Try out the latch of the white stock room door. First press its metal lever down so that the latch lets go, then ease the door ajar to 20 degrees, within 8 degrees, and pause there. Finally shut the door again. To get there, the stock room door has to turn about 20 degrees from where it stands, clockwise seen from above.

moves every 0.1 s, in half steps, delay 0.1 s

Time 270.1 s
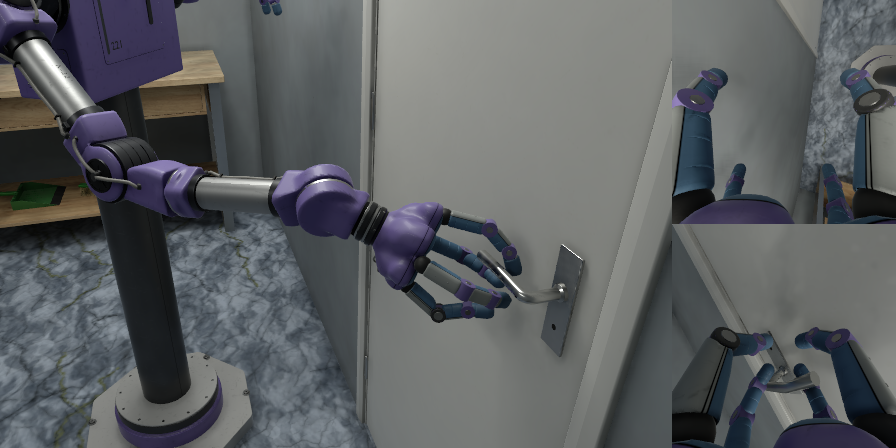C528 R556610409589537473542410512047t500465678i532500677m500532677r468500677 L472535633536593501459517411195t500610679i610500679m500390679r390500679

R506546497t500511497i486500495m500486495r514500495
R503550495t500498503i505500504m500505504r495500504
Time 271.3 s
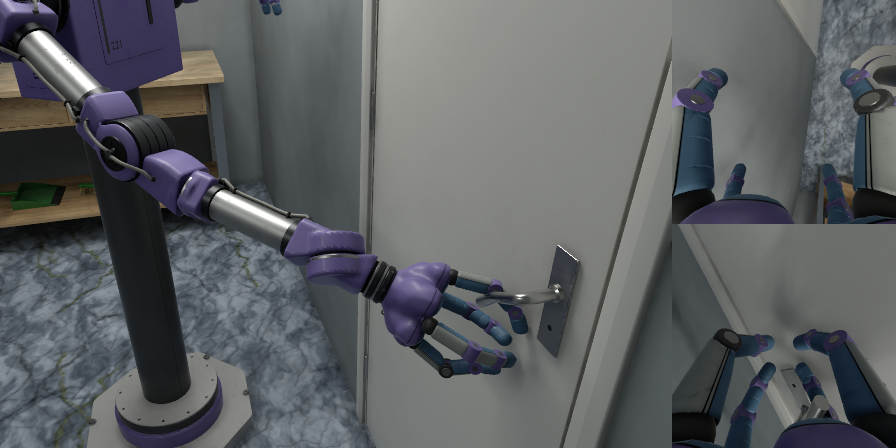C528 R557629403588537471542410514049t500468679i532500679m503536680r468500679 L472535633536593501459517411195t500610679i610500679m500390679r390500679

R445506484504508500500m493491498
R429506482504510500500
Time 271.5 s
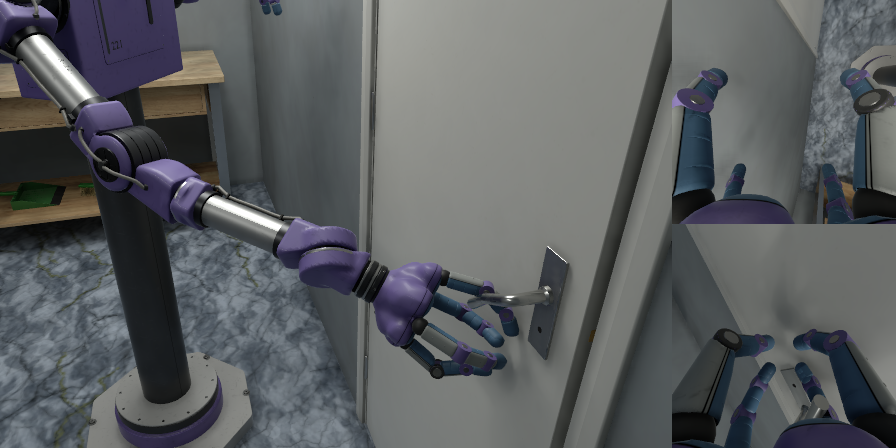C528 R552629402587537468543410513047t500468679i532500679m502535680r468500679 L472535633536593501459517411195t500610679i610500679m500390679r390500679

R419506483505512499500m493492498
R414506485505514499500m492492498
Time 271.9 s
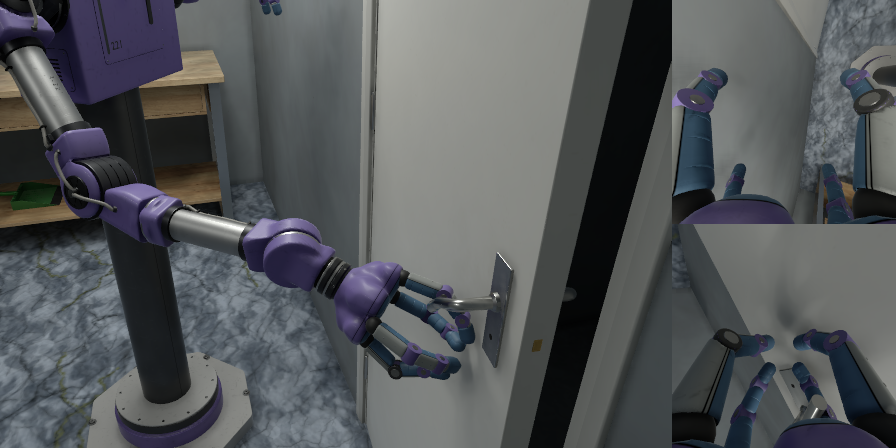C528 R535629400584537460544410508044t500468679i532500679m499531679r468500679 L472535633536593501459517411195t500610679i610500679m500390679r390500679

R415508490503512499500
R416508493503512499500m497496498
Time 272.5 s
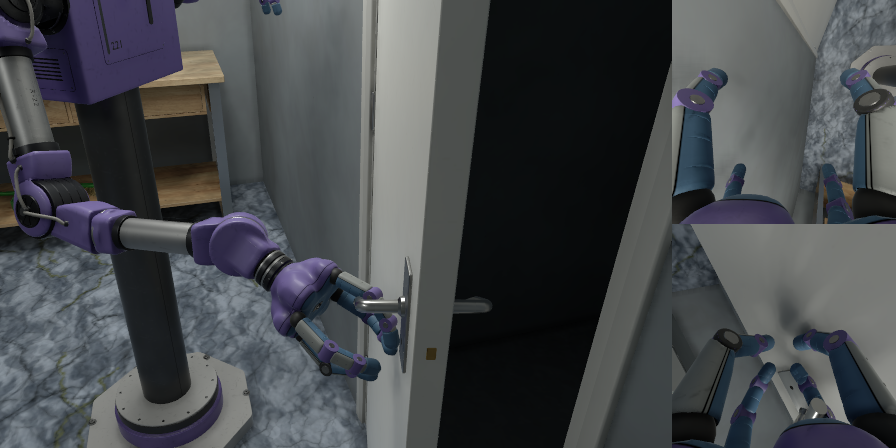C528 R511629399577537448544410501043t500468679i532500679m497530678r468500679 L472535633536593501459517411195t500610679i610500679m500390679r390500679

R453508498503508499500m500498500
R469508498m500498500
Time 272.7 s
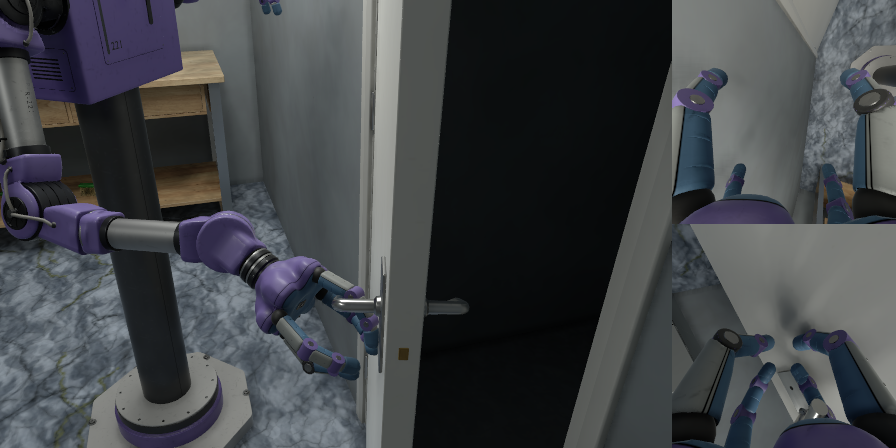C528 R505629399576537446544410500044t500468679i531499678m498531678r468500679 L472535633536593501459517411195t500610679i610500679m500390679r390500679

R480508498503504499500i502501501m500498500
R489508496
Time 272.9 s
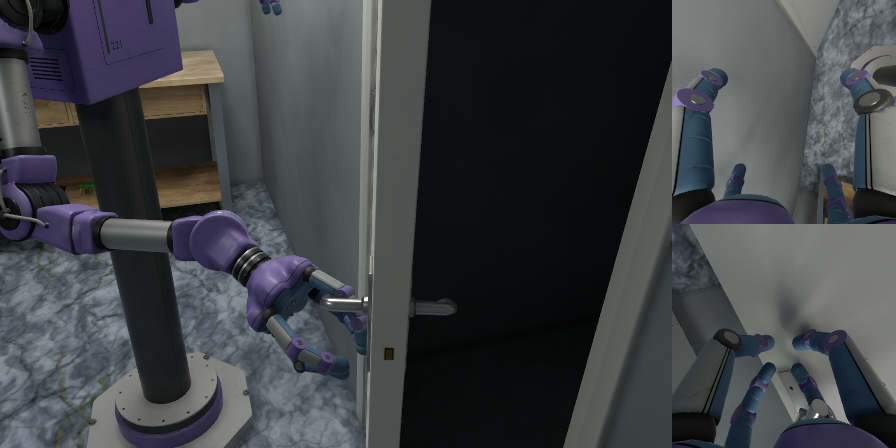C528 R503629399575537445544410499044t500468679i531499678m499532679r468500679 L472535633536593501459517411195t500610679i610500679m500390679r390500679

Rm500498500
hold
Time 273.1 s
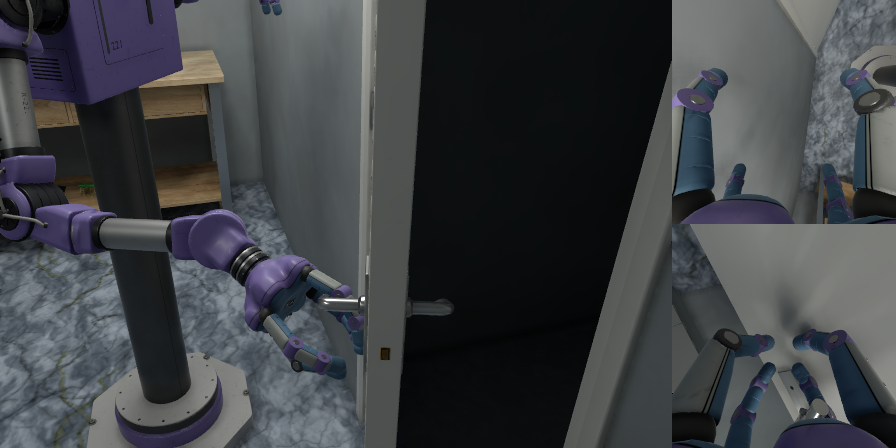C528 R503629399574537445544410499045t500468679i532500679m500532679r468500679 L472535633536593501459517411195t500610679i610500679m500390679r390500679

Ri502501500
hold
hold
Ri502501501
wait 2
Rm499498499
hold
Ri502501501
Rm499497500
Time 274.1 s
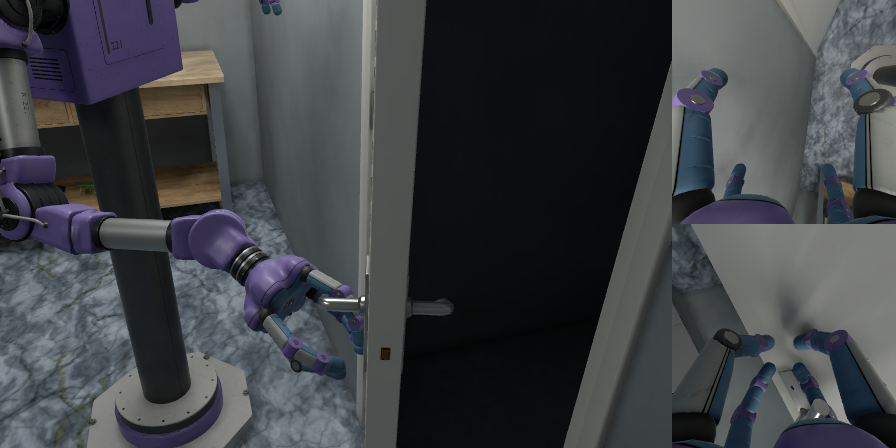C528 R503629399574538445544410499045t500468679i532500679m500532679r468500679 L472535633536593501459517411195t500610679i610500679m500390679r390500679

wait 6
Rm498497500
hold
hold
Rm498496500
hold
hold
R505508496
R513508494501496498500
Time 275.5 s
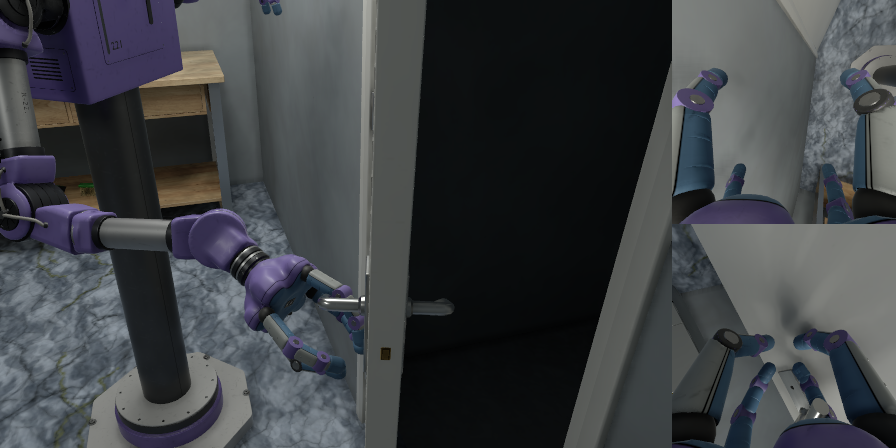C528 R503629399574538445545410499044t500468679i532500679m500532679r468500679 L472535633536593501459517411195t500610679i610500679m500390679r390500679

R526508492501494498500m498497499
R538508490504492498500
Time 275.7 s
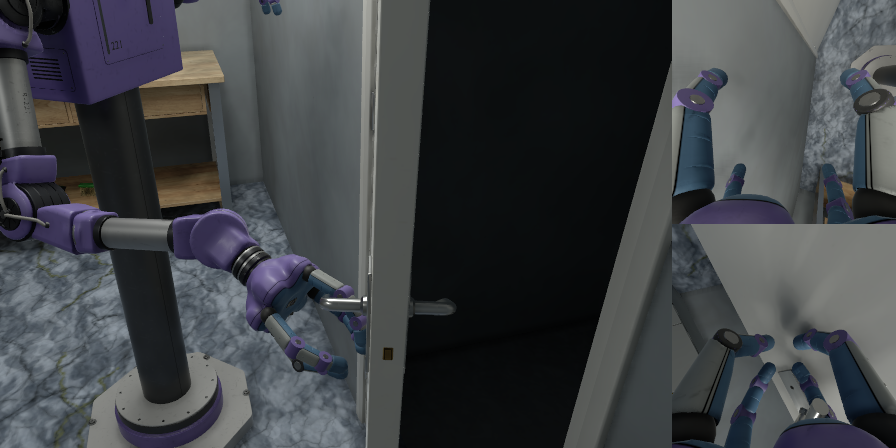C528 R504629399575537445544410500044t500468679i532500679m500532679r468500679 L472535633536593501459517411195t500610679i610500679m500390679r390500679

R554508490504490498500
R569506489503488499500m498498500
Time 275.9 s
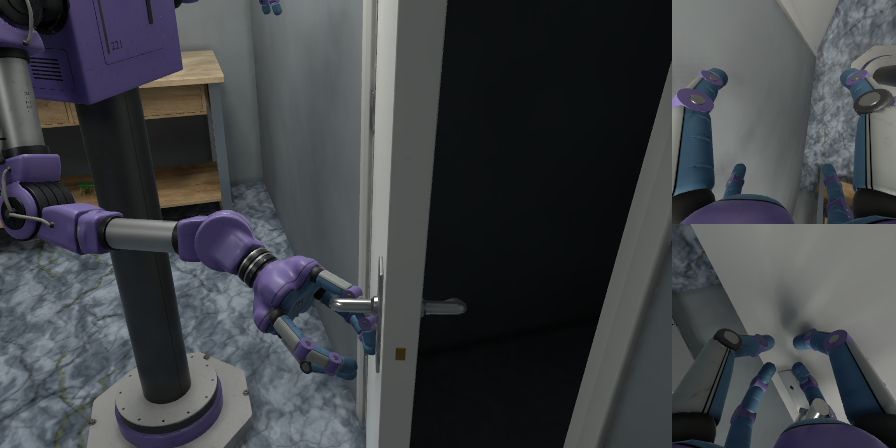C528 R508629399576537447544410501044t500468679i532499679m500531679r468500679 L472535633536593501459517411195t500610679i610500679m500390679r390500679

R580506489503488499500
R587504490503486499500i503502501
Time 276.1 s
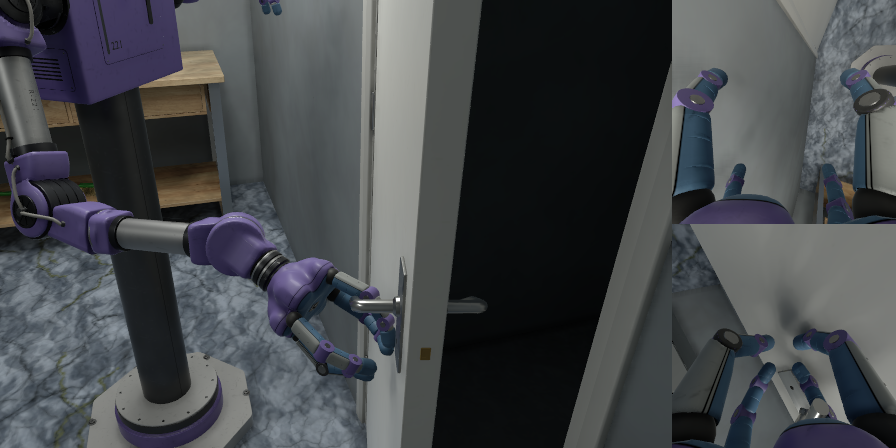C528 R515629398578537451544410502044t500468679i532499679m500531679r468500679 L472535633536593501459517411195t500610679i610500679m500390679r390500679

R589504494503484499500m497499500
R588504496503484499500m496499500
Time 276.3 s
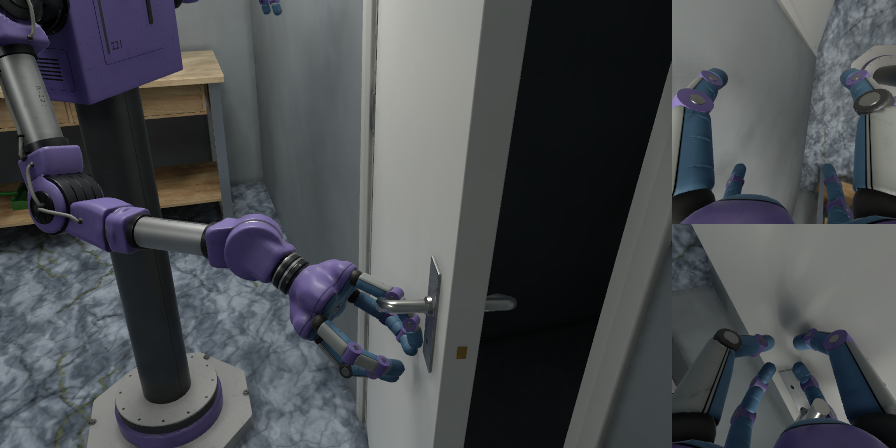C528 R524629398581537454544410505044t500468679i532499679m501532679r468500679 L472535633536593501459517411195t500610679i610500679m500390679r390500679

R589504498504484498500i502502501
R588504500505484499500
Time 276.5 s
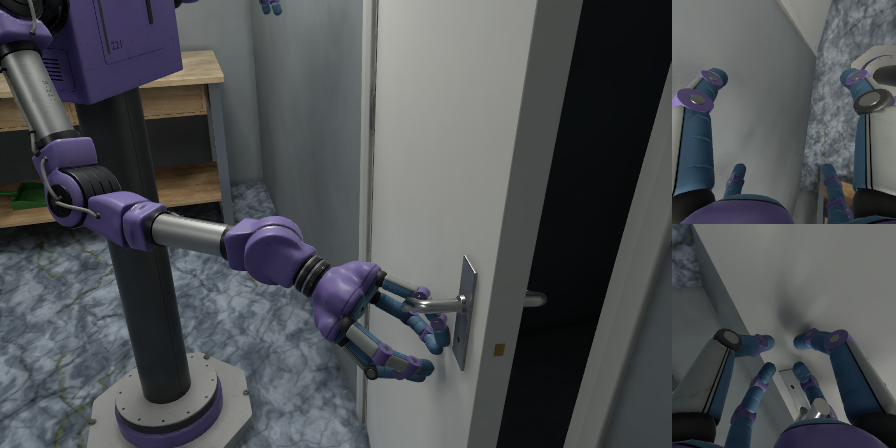C528 R533629399583537458544411508044t500468679i533500679m502532679r468500679 L472535633536593501459517411195t500610679i610500679m500390679r390500679

R583504504505486499500m495499500
R576504505505486499500i501502501m494499500
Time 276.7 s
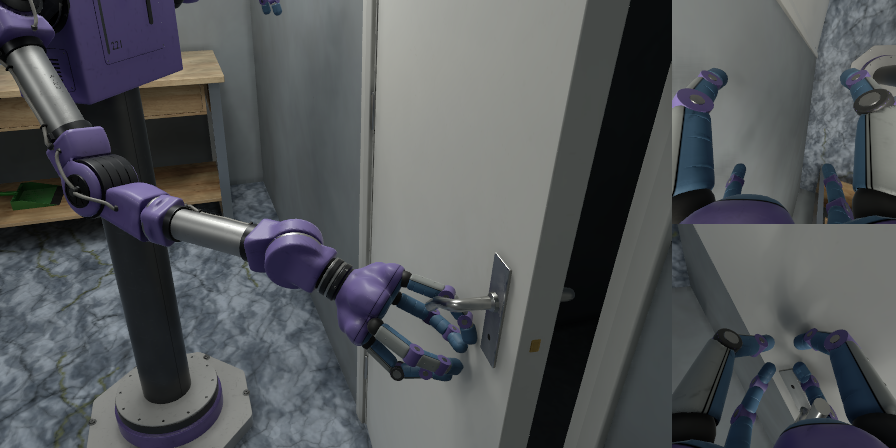C528 R545629400586537464543410510045t500468679i533500679m502532679r468500679 L472535633537593501459517411195t500610679i610500679m500390679r390500679

R562504504505488499500m494498500
R552504502504490500500
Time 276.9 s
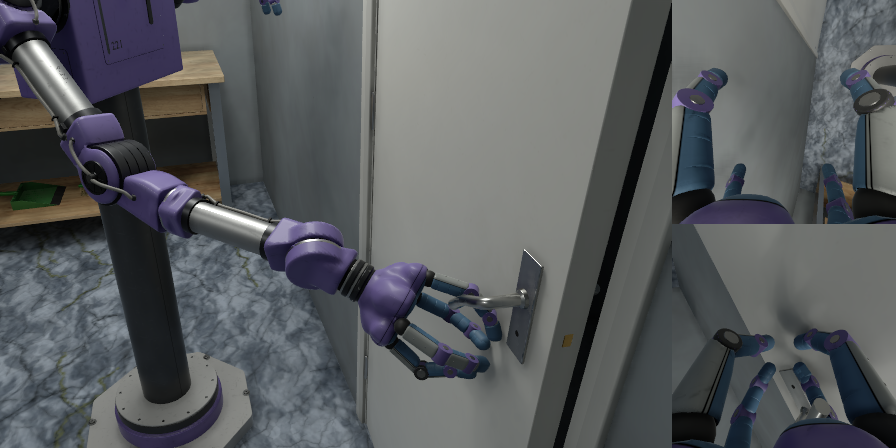C528 R553629401587537468543410513045t500468679i533500679m502533679r468500679 L472535633537593501459517411195t500610679i610500679m500390679r390500679

R539500504504492500500m493498500
R531496506505492499500m493497500
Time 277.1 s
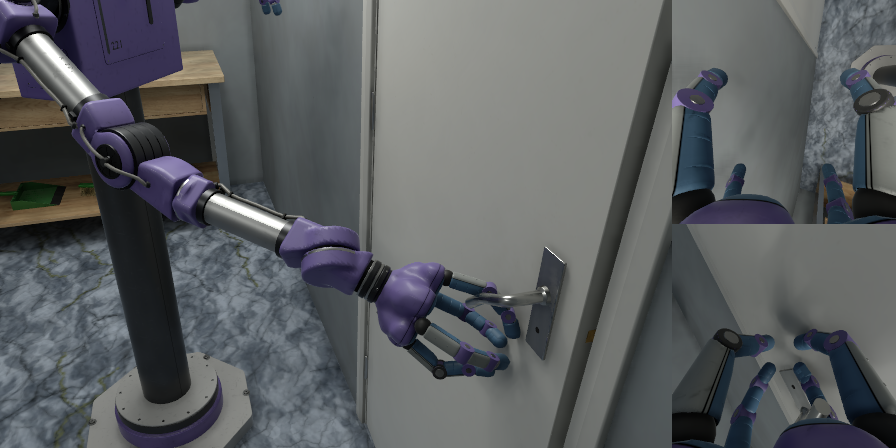C528 R557629402588537470543411514046t500468679i532501679m502533679r468500679 L472535633537593501459517411195t500610679i610500679m500390679r390500679

R520492505
R511488504505496499500
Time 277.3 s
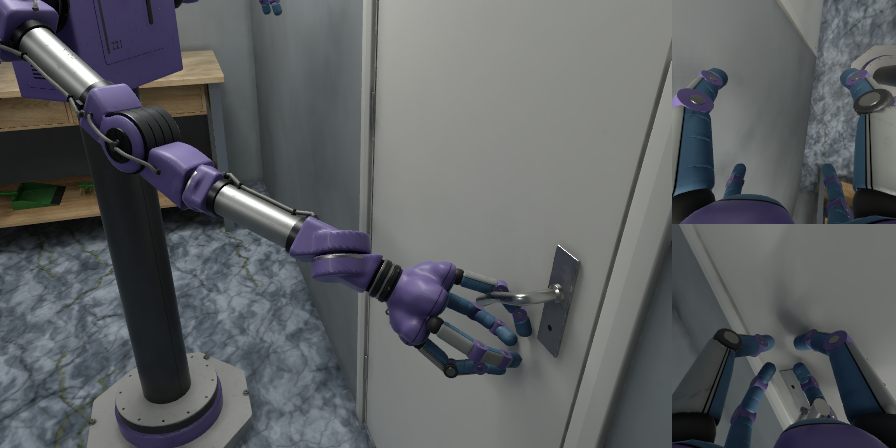C528 R561628404589537472542411515045t500468679i532500679m499533679r468500679 L472535633536593501459517411195t500610679i610500679m500390679r390500679

R506484506505496499500
R502476508i504504501m497499500
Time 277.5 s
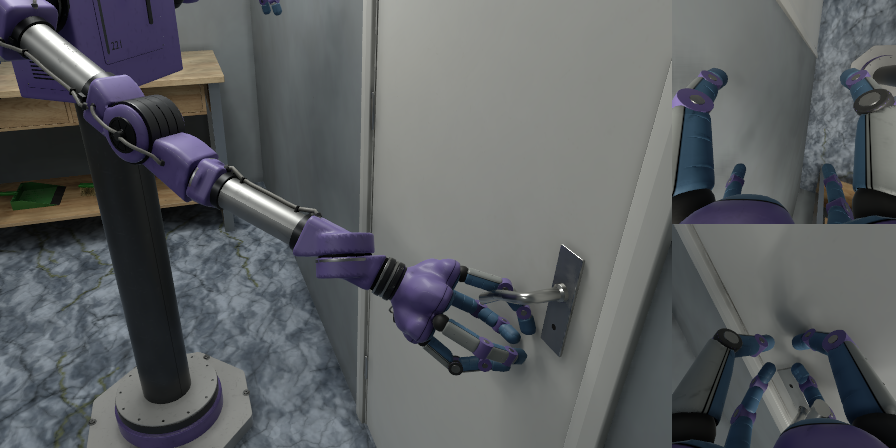C528 R562627404589537473542411515043t500468679i530497678m497530679r468500679 L472535633536593501459517411195t500610679i610500679m500390679r390500679

R497470512i505506502m499501500
R493464512i507506502m500502501
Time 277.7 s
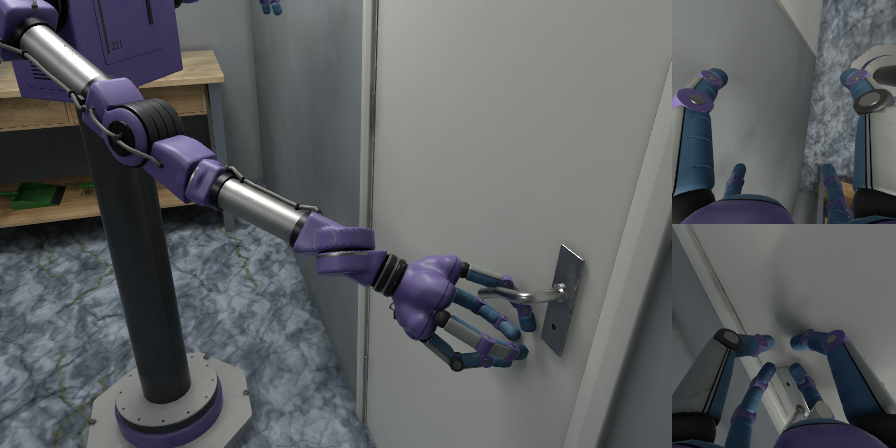C528 R562625405589537474542411515042t500468679i529497678m496529678r468500679 L472535633536593501459517411195t500610679i610500679m500390679r390500679

R491460511505500499500i507507503m501503501 L501500498
R487456506i508506503m502502501
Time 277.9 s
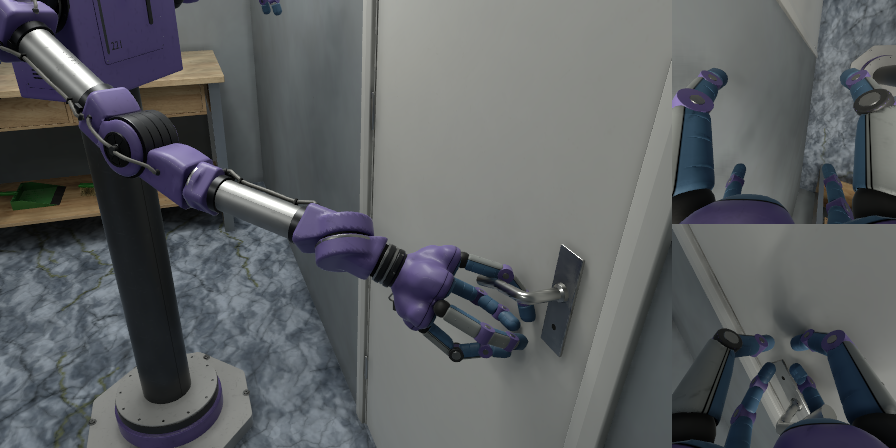C528 R561621406589538474542411515043t500468679i530498678m496531678r468500679 L472535633536593501459517411195t500610679i610500679m500390679r390500679

R482454503504502498500i507506502
R482458503501502498500m502499500 L500500500
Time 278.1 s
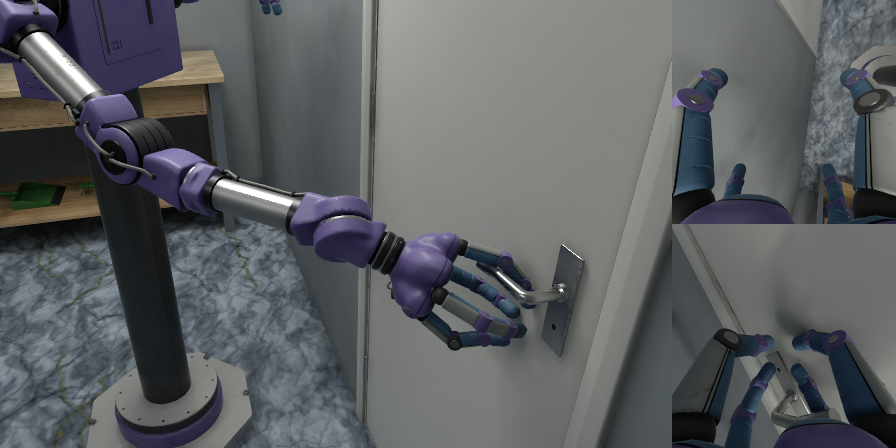C528 R560616407589538474543411513046t500468679i533501679m498533679r468500679 L472535633536593501459517411195t500610679i610500679m500390679r390500679

R486462504i502501500m502499500
R492468502i497497499
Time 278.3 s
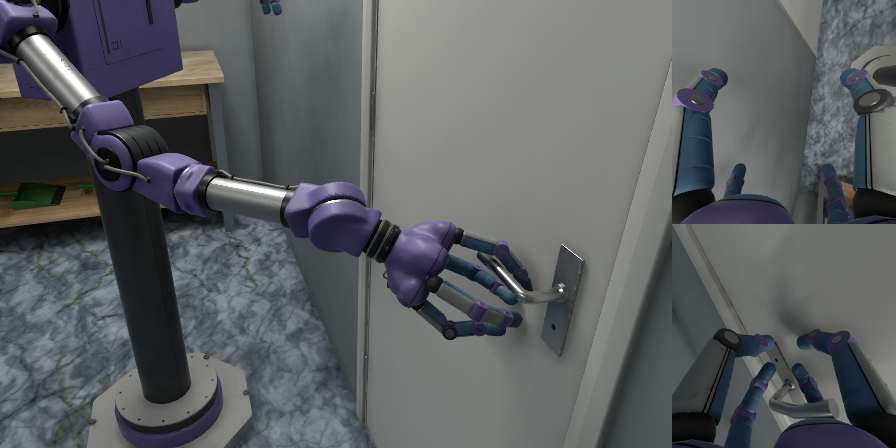C528 R558612407588538473543410513045t500468679i537504680m498532679r468500679 L472535633536593501459517411195t500610679i610500679m500390679r390500679

R495476501i496496499
R497488501
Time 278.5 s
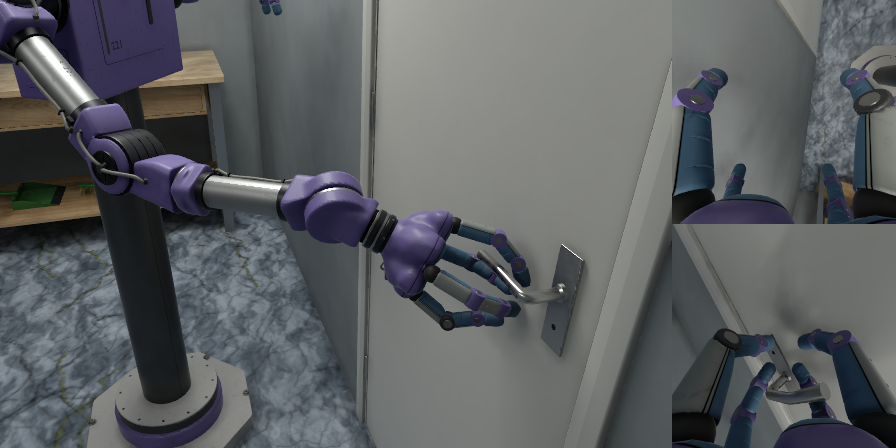C528 R558609407589538473542410513045t500468679i535503680m500532679r468500679 L472535633536593501459517411195t500610679i610500679m500390679r390500679

hold
hold
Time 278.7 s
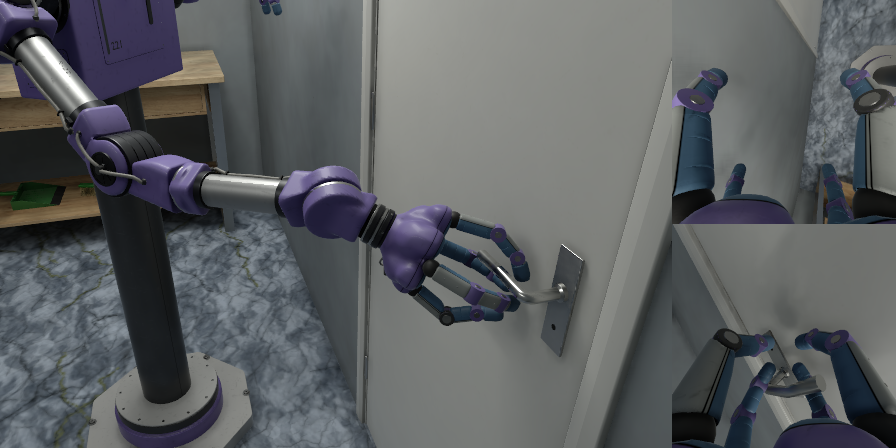C528 R557608407589538473542410513045t500468679i534501679m500532679r468500679 L472535633536593501459517411195t500610679i610500679m500390679r390500679

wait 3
R502498501
hold
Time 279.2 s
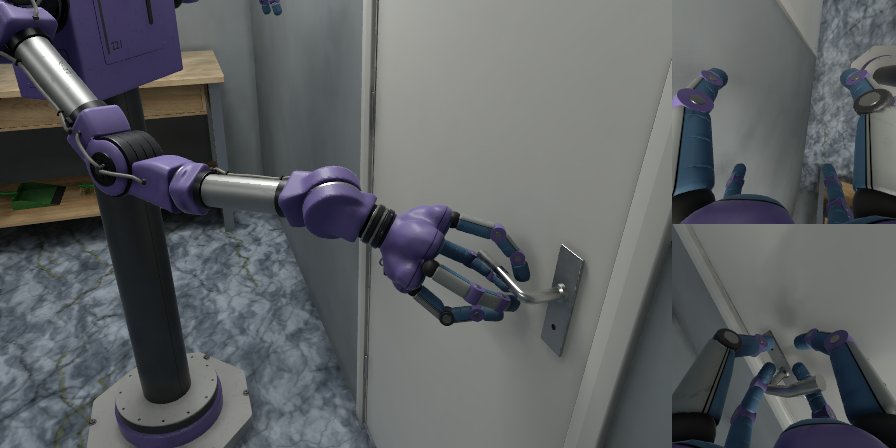C528 R557608407589538473542410513045t500468679i533501679m500532679r468500679 L472535633536593501459517411195t500610679i610500679m500390679r390500679

hold
hold
R489496503t500488500i511500500m500512500r488500500
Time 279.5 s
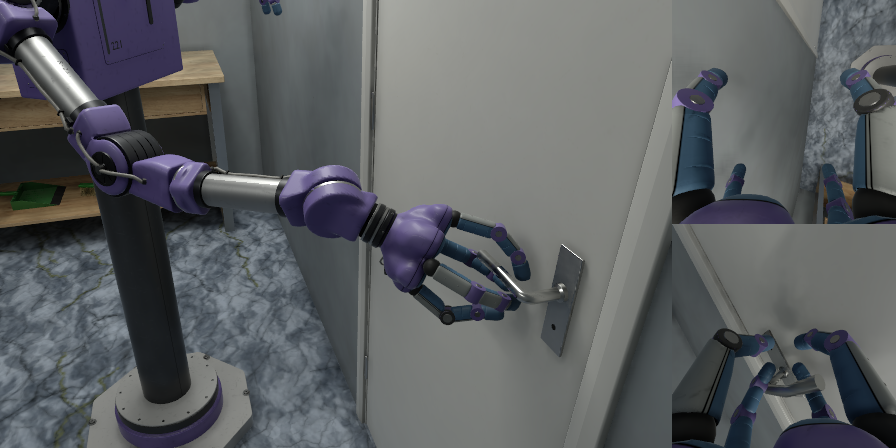C528 R558608407589538473542410513045t500468679i533500679m500532679r468500679 L472535633536593501459517411195t500610679i610500679m500390679r390500679

R474490508t500476500i523500500m500524500r476500500
R453482514t500467500i534499500m500534500r466500500
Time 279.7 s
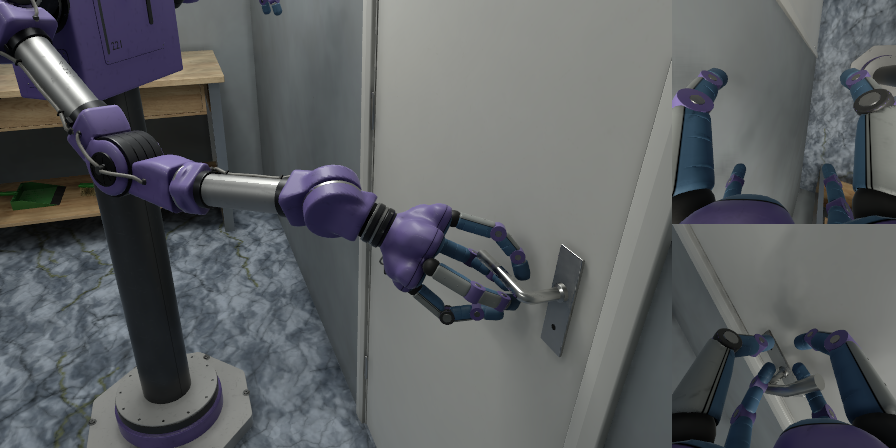C528 R556607408589538473542410513056t500462679i537501679m500537679r463500679 L472535633536593501459517411195t500610679i610500679m500390679r390500679

R438474519t500466501i538499500m500539500r461500500
R427468522t500463500i540500500m500540500r460500500
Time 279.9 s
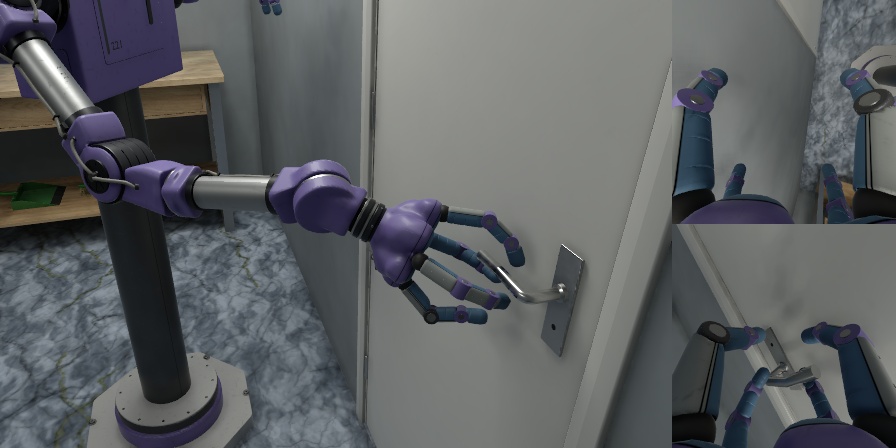C528 R551605409589538473542410513098t500440679i558500680m500558680r443500679 L472535633536593501459517411195t500610679i610500679m500390679r390500679

R423466525t500461499i540500499m500540499r460500499
R421466524t500467499i529500500m500529500r470500500
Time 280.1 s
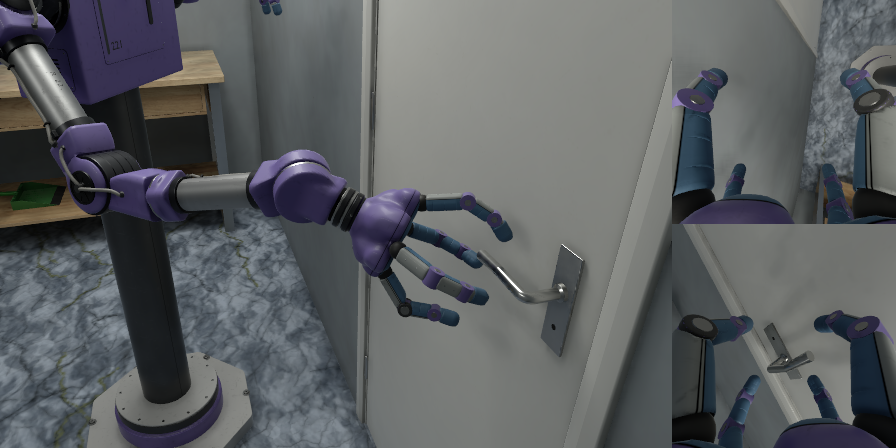C528 R545603411589538473542410513133t500424680i576500680m500576680r424500680 L472535633536593501459517411195t500610679i610500679m500390679r390500679

R423468525t500482500i521500499m500521499r478500499
R430470522t500493500
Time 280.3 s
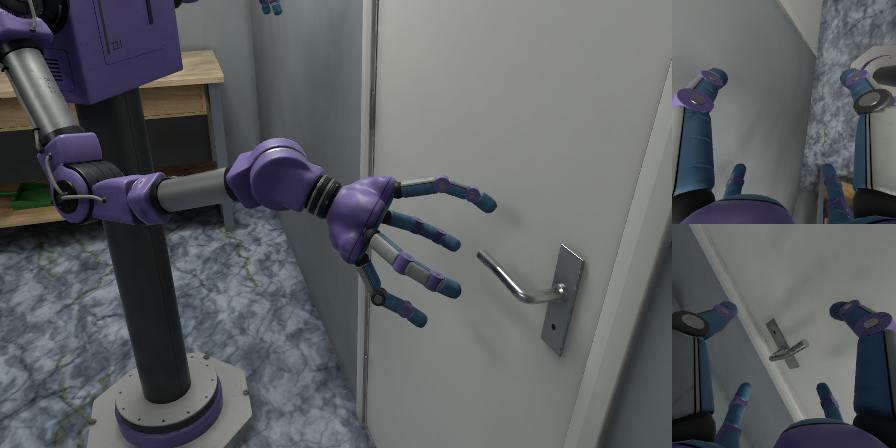C528 R536599414588538473542410513181t500399679i599500680m500599680r401500680 L472535633536593501459517411195t500610679i610500679m500390679r390500679

R440474520t500496499i505500499
R457480514
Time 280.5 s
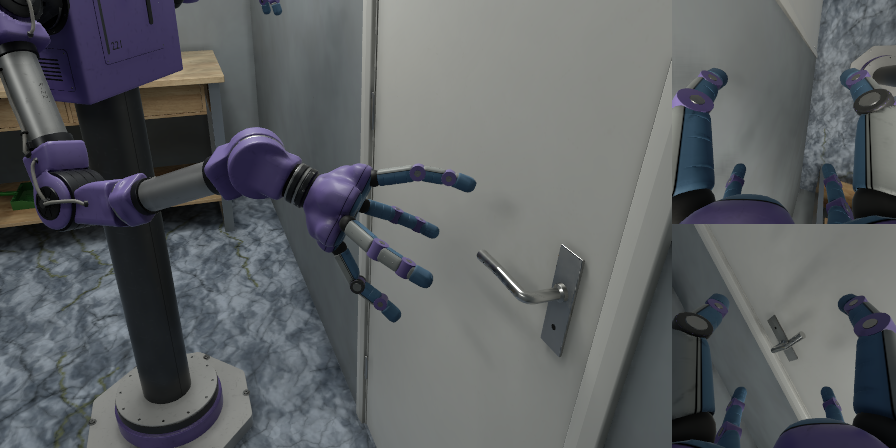C528 R527595417589538473542410513195t500392679i609500679m500609679r390500679 L472535633536593501459517411195t500610679i610500679m500390679r390500679

R474488508t500499500
R489496503
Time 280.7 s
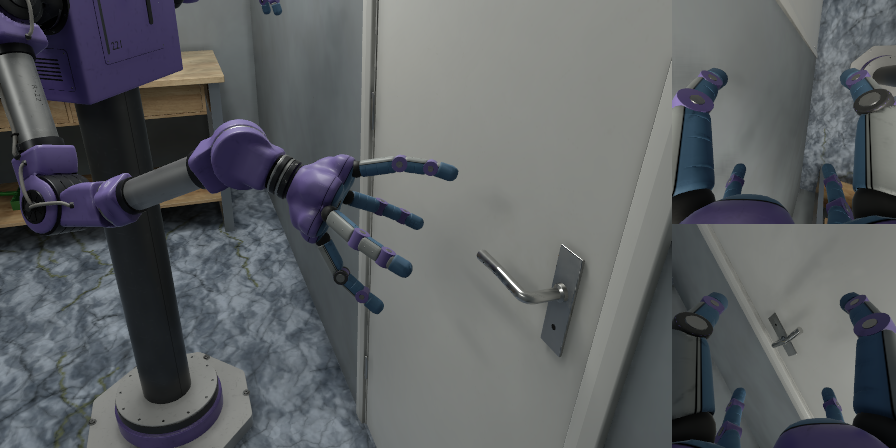C528 R523593418589538473542410513195t500389678i610500679m500610679r390500679 L472535633536593501459517411195t500610679i610500679m500390679r390500679

hold
hold
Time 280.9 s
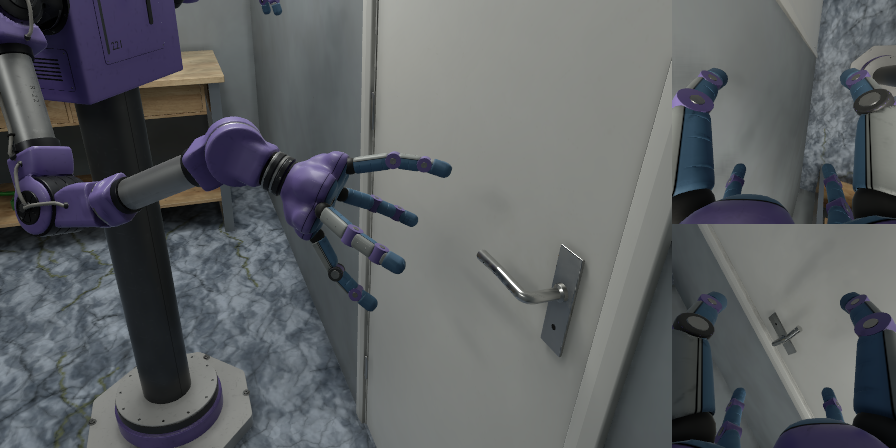C528 R522593418589538473542410513195t500390679i610500679m500610679r390500679 L472535633536593501459517411195t500610679i610500679m500390679r390500679

R500500500
hold
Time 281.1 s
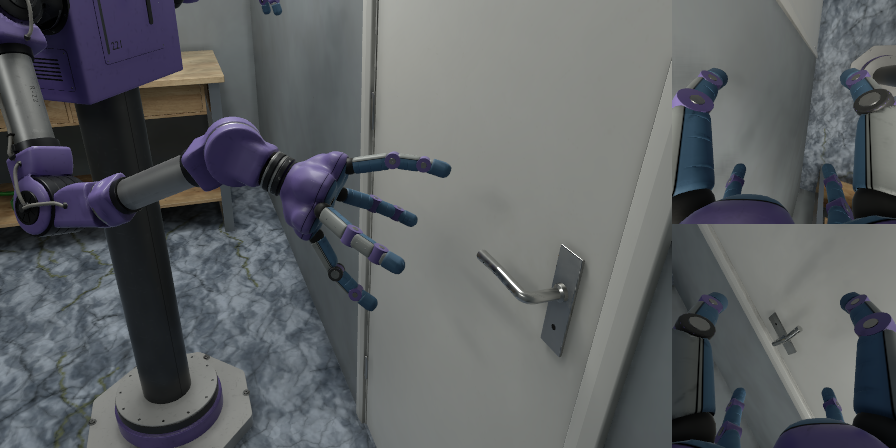C528 R522593418589538473542410513195t500390679i610500679m500610679r390500679 L472535633536593501459517411195t500610679i610500679m500390679r390500679

hold
hold
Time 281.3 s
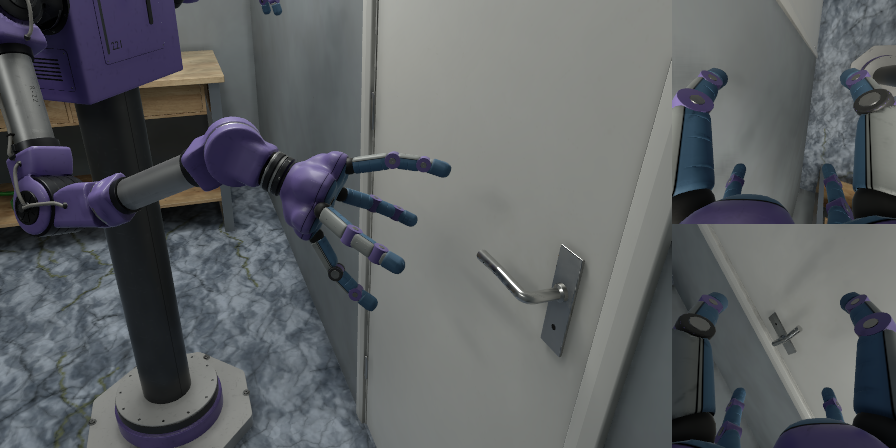C528 R522593418589538473542410513195t500390679i610500679m500610679r390500679 L472535633536593501459517411195t500610679i610500679m500390679r390500679

hold
hold
